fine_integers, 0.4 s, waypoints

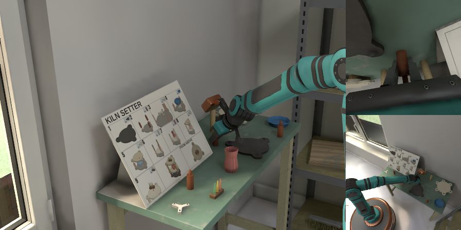R 783 117 28, 61 21 -76, -33 95 0, 22. Camera -683 848 789, 87 -33 -37, -37 -93 -3
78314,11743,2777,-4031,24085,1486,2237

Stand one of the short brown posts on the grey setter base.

78341,11673,4619,-4034,24079,1489,0
